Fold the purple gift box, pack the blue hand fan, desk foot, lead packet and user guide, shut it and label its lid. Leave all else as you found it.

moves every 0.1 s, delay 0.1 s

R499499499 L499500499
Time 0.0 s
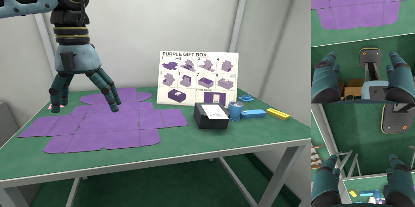C528 R624542290500600500400500496112t519434631i519566631m481566631r481434631e555504264 L457545329500600500600500504112t519566631i519434631m481434631r481566631e419510265 E498527

R499498499 L499498499
R499495499e500496501 L499495499e501496501
R500491499e500491501 L500491499e501491501
R500486499e500485501 L500486499e500485501
R500481499e500481501 L500481499e500481501
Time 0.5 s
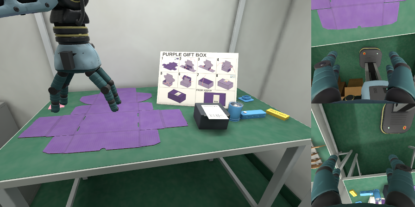C528 R624541290500600500400500496112t519434631i519566631m481566631r481434631e555503264 L457545329500600499600500504112t519566631i519434631m481434631r481566631e420510265 E498527

R499475499e500477500 L499475499e500477501
R499470499e501474500 L499471499e501474501
R499466498e502473500 L499466498e503473501
R500468498e502473500 L500468498e502473501
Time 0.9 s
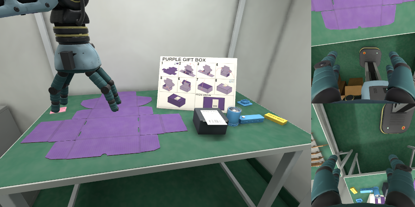C528 R624541290500600500400500496112t519434631i519566631m481566631r481434631e555504264 L457545329500600500600500504112t519566631i519434631m481434631r481566631e420510265 E498527

R500470499e501474501 L500470499e502473501
R500472499e500473501 L500472499e501473501
R499472499e500473501 L499473499e500473501
R499472499e500473500 L499472499e500473501
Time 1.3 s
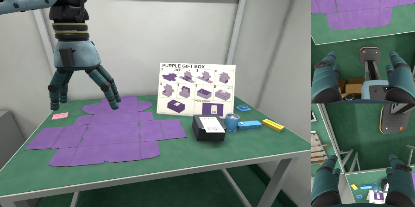C528 R624540290500600500400500496112t519434631i519566631m481566631r481434631e555504264 L457543329500600500600500504112t519566631i519434631m481434631r481566631e420510265 E498527

R499472499e500473500 L499472499e500473501
R500473499e500473501 L499472499e500473501
R500472499e500473501 L500472499e500473501
R500471499e500473501 L500472499e501473501
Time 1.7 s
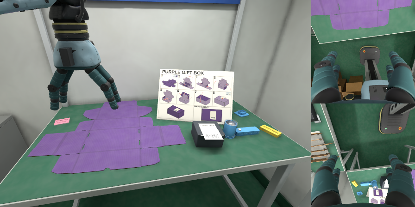C528 R624540290500600500400500496112t519434631i519566631m481566631r481434631e555504264 L457543329500600500600500504112t519566631i519434631m481434631r481566631e420510265 E498527

R499472499e500473500 L500472498e501473501
R499473499e500473500 L499474498e500473500
R499473498e500473501 L499473498e500473501
R499471498e500473501 L499472499e501473501
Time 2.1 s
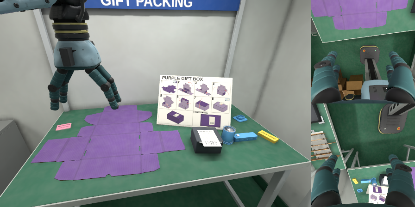C528 R624540290500600500400500496112t519434631i519566631m481566631r481434631e555503263 L457543329500600499600500504112t519566631i519434631m481434631r481566631e420509265 E498527

R499472499e500473501 L499472499e501473501
R499472499e500473501 L499472499e501473501
R500472499e500473501 L499472499e500473501
R500472499e500473501 L499472499e500473501
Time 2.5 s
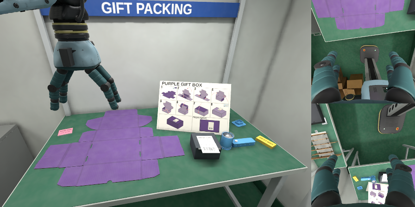C528 R624540290500600500400500496112t519434631i519566631m481566631r481434631e555504264 L457543329500600499600500504112t519566631i519434631m481434631r481566631e420510265 E498527

R500472499e500473501 L500472498e500473501
R499472499e500473500 L500472498e501473501
R499473498e500473500 L500473498e501474501
R499473498e500474500 L499473499e501474501
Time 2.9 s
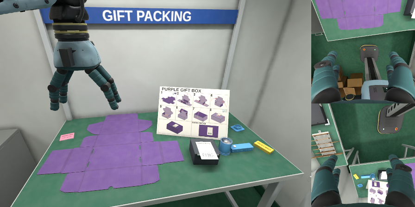C528 R624540290500600500400500496112t519434631i519566631m481566631r481434631e555504264 L457543329500600500600500504112t519566631i519434631m481434631r481566631e420510265 E498527

R499473498e500474501 L499473499e501474501
R499473499e500474501 L499473499e500474501
R499473499e500474501 L499473499e500474501
R500474499e500474501 L499475499e500474501
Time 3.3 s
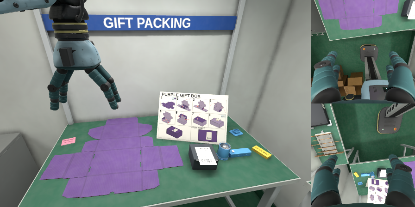C528 R624540290500600500400500496112t519434631i519566631m481566631r481434631e555503263 L457543329500600500600500504112t519566631i519434631m481434631r481566631e420509265 E498527

R500477499e499474501 L499478498e499474501
R500482499e499477502 L500483498e498477500
R499488498e498484501 L500488498e498484501
R499493498 L499493499
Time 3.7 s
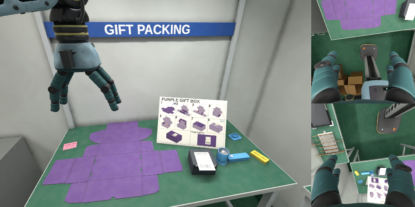C528 R624541290500600500400500496112t519434631i519566631m481566631r481434631e555504264 L457545329500600499600500504112t519566631i519434631m481434631r481566631e420510265 E498527

hold
R499498499 L499498499
hold
hold
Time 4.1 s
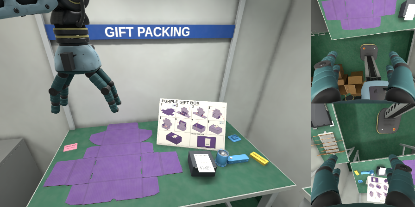C528 R624542290500600500400500496112t519434631i519566631m481566631r481434631e555504264 L457545329500600499600500504112t519566631i519434631m481434631r481566631e419511265 E498527

B501501500
B507503501
B515506503
B523509504
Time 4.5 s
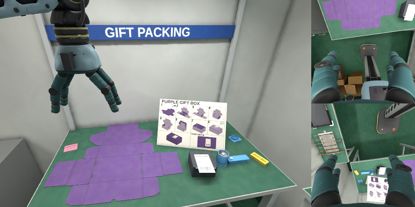C527 R624542290500600500400500496112t519434631i519566631m481566631r481434631e554504264 L457545329500600500600500504112t519566631i519434631m481434631r481566631e419511266 E498527

B531513505
B539516506
B545519508
B549521509
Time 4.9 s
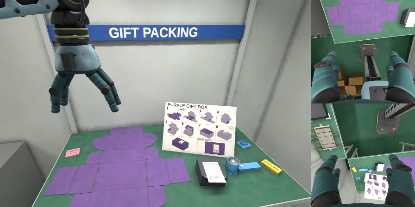C527 R624542290500600500400500496112t519434631i519566631m481566631r481434631e555504262 L456545329500600500600500504112t519566631i519434631m481434631r481566631e420511264 E498527

B553523509
B556524509
B558525510
B558525510
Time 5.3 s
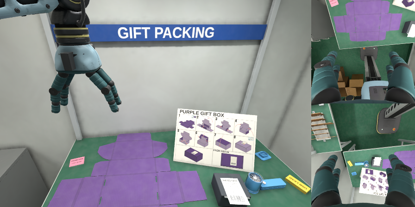C527 R624542290500600500400500496112t519434631i519566631m481566631r481434631e556504261 L457545329500600500600500504112t519566631i519434631m481434631r481566631e421511263 E498527

B557525510
B555523509
B551522509
B546519508
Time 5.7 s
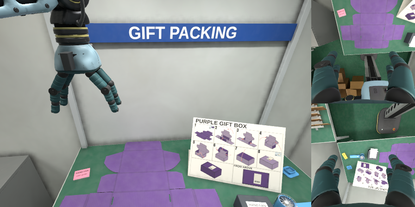C528 R624541289500600500400500496112t519434631i519566631m481566631r481434631e556504260 L457545329500600499600500504112t519566631i519434631m481434631r481566631e421510262 E498527

B540517507
B534514506
B526511504
B518507503
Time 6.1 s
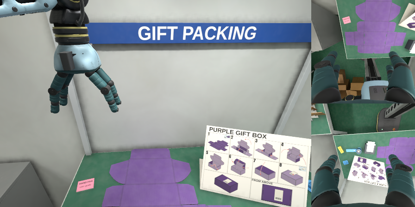C528 R624541289500600500400500496112t519434631i519566631m481566631r481434631e555504263 L457545328500600499600500504112t519566631i519434631m481434631r481566631e419510264 E498527

B509504502
hold
hold
hold
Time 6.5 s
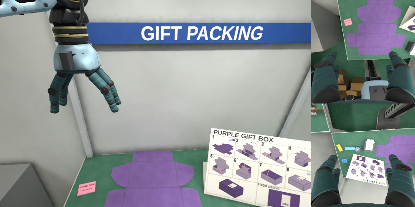C528 R624541289500600500400500496112t519434631i519566631m481566631r481434631e555504263 L457545328500600499600500504112t519566631i519434631m481434631r481566631e419510264 E498527

hold
hold
hold
hold
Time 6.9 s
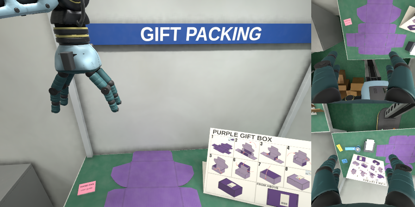C528 R624542290500600500400500496112t519434631i519566631m481566631r481434631e554504264 L457545329500600499600500504112t519566631i519434631m481434631r481566631e419511265 E498527

hold
hold
hold
hold
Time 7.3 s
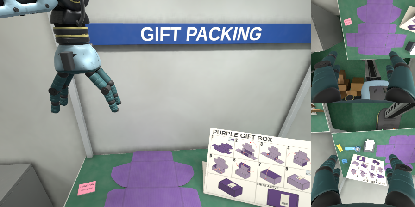C528 R624542290500600500400500496112t519434631i519566631m481566631r481434631e554504264 L457545329500600500600500504112t519566631i519434631m481434631r481566631e419511265 E498527

hold
hold
hold
hold
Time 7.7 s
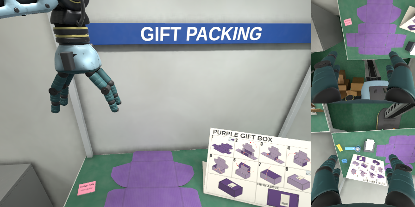C528 R624542290500600500400500496112t519434631i519566631m481566631r481434631e554504264 L457545329500600499600500504112t519566631i519434631m481434631r481566631e419511265 E498527

hold
hold
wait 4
R499500498
R499502496498501500500
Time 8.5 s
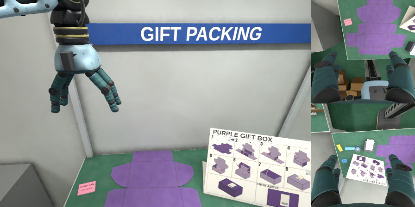C528 R624542290500600500400500496112t519434631i519566631m481566631r481434631e554504264 L457545329500600500600500504112t519566631i519434631m481434631r481566631e419511265 E498527

R500507494495502501500
R500513490491504501500
R500519486486506502500e502507512
R499524481482508501500e501508514
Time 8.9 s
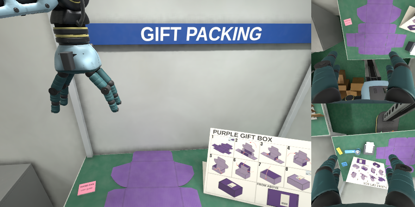C528 R624544288499600493400499499112t519434631i519566631m481566631r481434631e555505265 L457545329500600500600500504112t519566631i519434631m481434631r481566631e419511265 E498527

R499528476477509502500e502511518
R498530470472510501500e502515522
R497531463467512501500e503519526
R496529458462513500500e503522529
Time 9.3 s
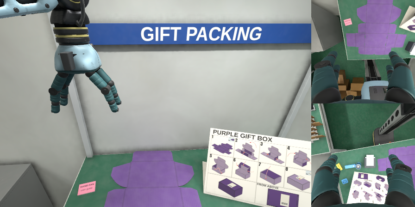C528 R624554279495594467401499510112t519434631i519566631m481566631r481434631e555508270 L457545329500600500600500504112t519566631i519434631m481434631r481566631e419510265 E498527

R495525453458513499500e503526531
R493519449453513498500e504530533
R493512447449512497500e504535534
R493503448445511495500e504540534
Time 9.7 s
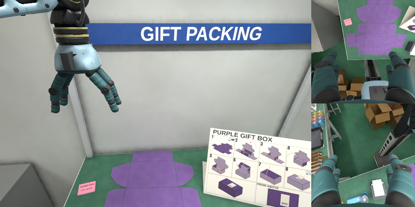C528 R623562263488568428403509524112t519434631i519566631m481566631r481434631e556516280 L457545329500600500600500504112t519566631i519434631m481434631r481566631e419511265 E498527

R495494452442508494500e505545534
R498486459440504492500e504551532
R502481468440500491500e504556530
R508479479442495491500e505561527
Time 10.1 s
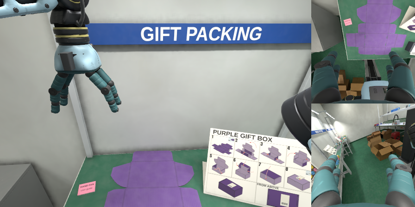C528 R621559247483511402407531519112t519434631i519566631m481566631r481434631e557529291 L457545329500600500600500504112t519566631i519434631m481434631r481566631e419510265 E498527

R515479489445490491500e506564523
R521481498449486492500e505570519
R526483503452484493500e506575513
R526483505456485495500e508576506
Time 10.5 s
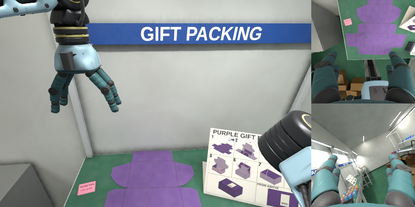C528 R627551243491453412411544485112t519434631i519566631m481566631r481434631e559550299 L457545329500600500600500504112t519566631i519434631m481434631r481566631e419511265 E498527

R522479502461490495500e513577498
R513468498466497493500e518576490
R498453494472506487500e524575482
R480438496479511480500e530573473
